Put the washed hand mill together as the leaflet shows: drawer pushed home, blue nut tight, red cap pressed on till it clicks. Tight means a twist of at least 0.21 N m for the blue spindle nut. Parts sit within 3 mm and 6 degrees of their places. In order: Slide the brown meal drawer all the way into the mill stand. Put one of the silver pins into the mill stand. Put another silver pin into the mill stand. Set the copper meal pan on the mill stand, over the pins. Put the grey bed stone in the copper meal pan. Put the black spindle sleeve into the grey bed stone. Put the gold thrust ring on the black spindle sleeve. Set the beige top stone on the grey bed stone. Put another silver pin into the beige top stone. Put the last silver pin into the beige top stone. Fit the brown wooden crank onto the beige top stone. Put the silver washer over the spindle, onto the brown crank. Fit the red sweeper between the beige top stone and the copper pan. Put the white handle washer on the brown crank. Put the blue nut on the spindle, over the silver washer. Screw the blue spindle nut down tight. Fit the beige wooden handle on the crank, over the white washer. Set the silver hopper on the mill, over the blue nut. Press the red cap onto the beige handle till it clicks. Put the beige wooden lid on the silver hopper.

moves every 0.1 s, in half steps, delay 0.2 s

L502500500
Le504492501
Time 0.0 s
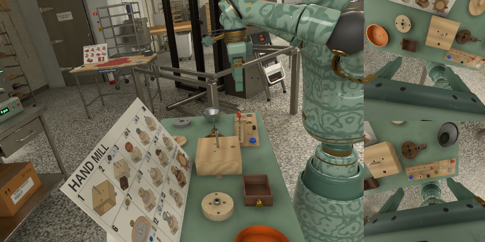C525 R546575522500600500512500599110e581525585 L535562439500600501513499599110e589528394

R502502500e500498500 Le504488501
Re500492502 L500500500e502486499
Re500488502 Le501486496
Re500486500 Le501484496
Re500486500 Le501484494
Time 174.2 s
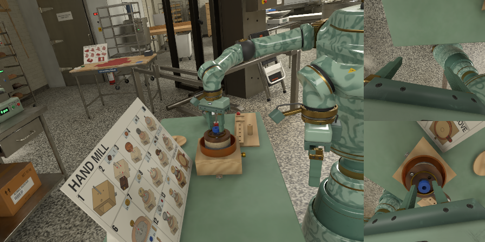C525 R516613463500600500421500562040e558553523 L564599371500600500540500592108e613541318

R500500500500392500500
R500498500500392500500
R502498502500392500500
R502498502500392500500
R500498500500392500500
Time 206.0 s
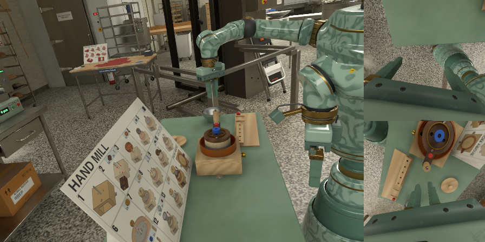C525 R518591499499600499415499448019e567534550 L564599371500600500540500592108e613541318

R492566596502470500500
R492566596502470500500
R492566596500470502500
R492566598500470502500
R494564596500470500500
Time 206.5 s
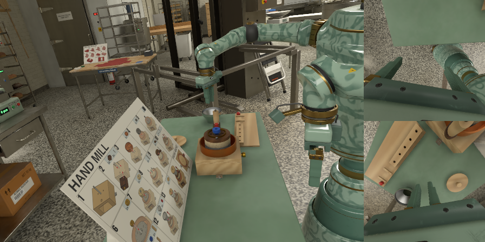C525 R515608524500600499432500426019e574541563 L564599371500600500540500592108e613541318

R494560588502472500500
R493552578502476502500
R495540560502482502500
R498526540500488502500
R499512520
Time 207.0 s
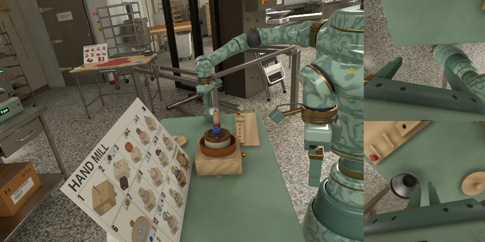C525 R513624548500600500453500412019e580550569 L564599371500600500540500592108e613541318

R500504508500498500500
R500500502
hold
hold
hold
hold
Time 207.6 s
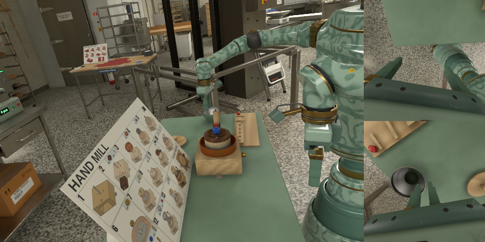C525 R513626551500600500456499410019e580551569 L564599371500600500540500592108e613541318

hold
R500512498
R500526496
R500538496
R500542498
R502534500
R502522500
hold
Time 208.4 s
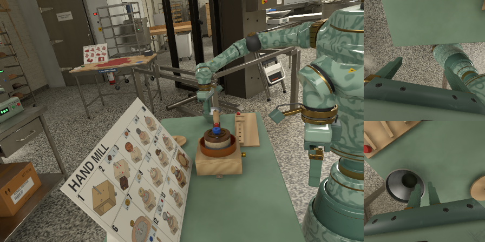C525 R513633550500600500456500410019e579554568 L564599371500600500540500592108e613541318

hold
R500500500
R500500500500500500482
hold
hold
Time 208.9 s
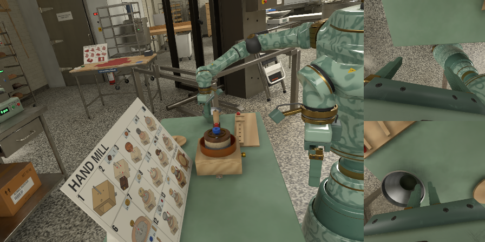C525 R513636550500600500456499410018e579556567 L564599371500600500540500592108e613541318

hold
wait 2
R502476500
R502450500
R500418500
R500396498502498500500
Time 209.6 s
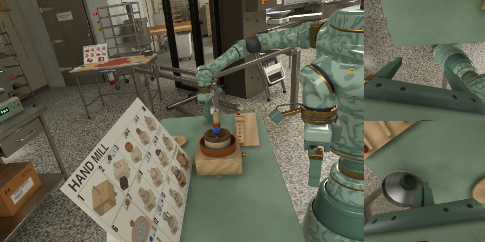C525 R513634550500600499456499410003e579555568 L564599371500600500540500592108e613541318

R500384492502496500500e508436508
R503384482500494500500
R506396458500486498500
R509410434500476498500
R510434409500466500500
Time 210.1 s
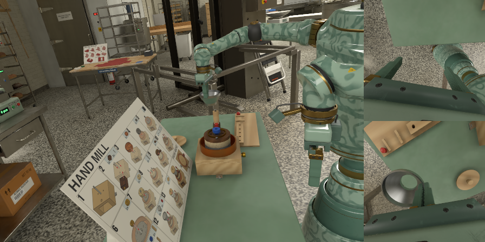C525 R513607548499600500459499409003e582542571 L564599371500600500540500592108e613541318

R513454395500462500500
R515468389500460498500
R515470387500460498500
R515472389500460500500
R515472389500460500500
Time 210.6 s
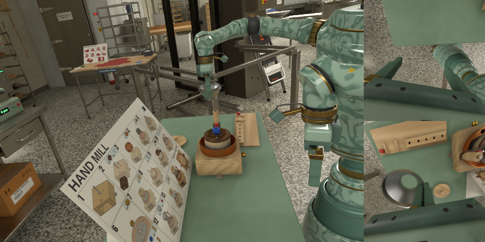C525 R517592520500600500493500400003e575532562 L564599371500600500540500592108e613541318

R515472389500460500500
R515472387500460500500
R515474389498460500500
R515474389498460500500
R515472391500460500500
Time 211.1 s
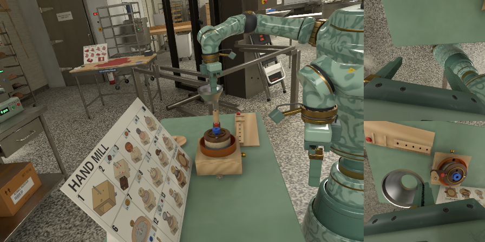C525 R520586494499600500526501403003e568528550 L564599371500600500540500592108e613541318

R515474389500460502500
R515484389500460500500
R515500393500462500500
R512532413500468500500
R509560440498478502500
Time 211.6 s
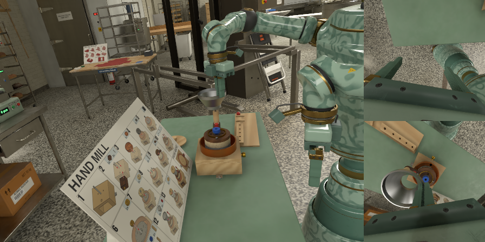C525 R524581465500600500559500419003e562524529 L564599371500600500540500592108e613541318

R505564470498488502500
R502550490
R502528500
R502512502
R500502502
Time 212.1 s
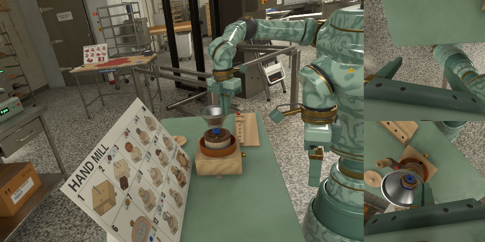C525 R526594453499600500570500428003e559531518 L564599371500600500540500592108e613541318

hold
hold
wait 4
R502512502
R502522502502500502500
R502528502
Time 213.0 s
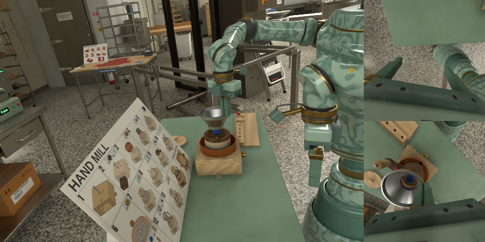C525 R526596454499600500569500428003e558533518 L564599371500600500540500592108e613541318

R500524500
R500518500502500500500
R500512502
R502510502
R502510502
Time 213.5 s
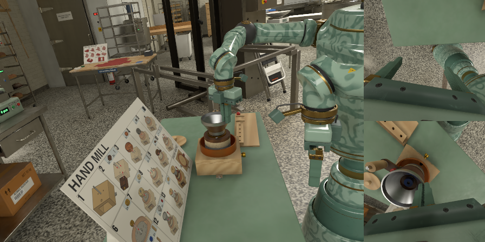C525 R525601454499600501569502428003e558536518 L564599371500600500540500592108e613541318

hold
hold
hold
R500500500500500500513
hold
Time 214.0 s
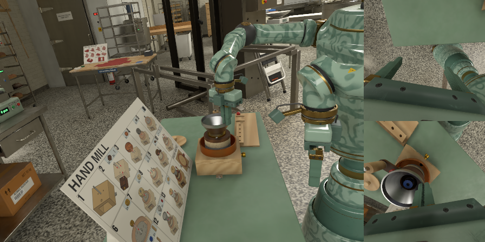C525 R526603454499600501569502428003e558537518 L564599371500600500540500592108e613541318

hold
hold
R502498500
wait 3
R500478502
R502456510500498500518
R512454540500494500500
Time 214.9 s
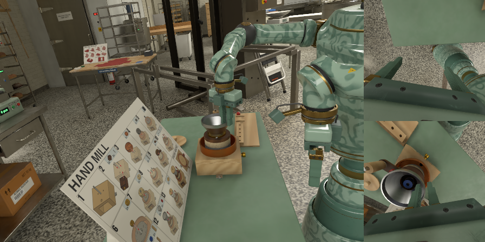C525 R526603454499600501569502428016e558537517 L564599371500600500540500592108e613541318

R521470573500490500500
R526498597500486500500
R527524605500484498500
R529538609500484498500
R531540609500484498500
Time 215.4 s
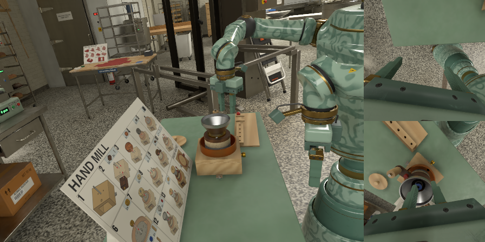C525 R529596467498600501574502433034e561531531 L564599371500600500540500592108e613541318

R531538607500482498500
R531540609502482498500
R529540607502484498500
R529538607500484498500
R529538607500484500500
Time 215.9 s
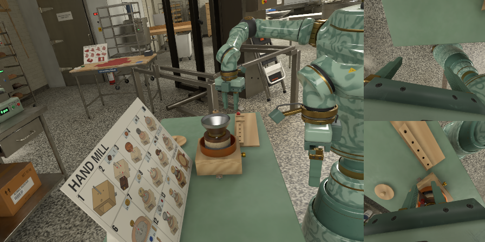C525 R536606495499600501584502445034e571535556 L564599371500600500540500592108e613541318

R531538607500484500500
R529538607500484500500
R529538607500484498500
R529538605502484498500
R529538607502484500500
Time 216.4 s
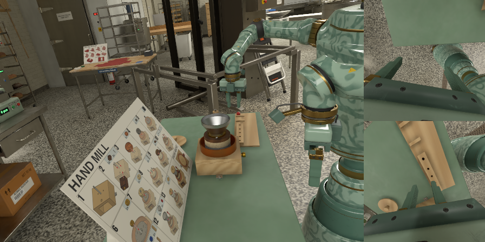C525 R543616523499600500591501458034e588540576 L564599371500600500540500592108e613541318

R529538607500484500500
R529538605500484500500
R529538605502484500500
R526536601502486500500
R521540579500488500500
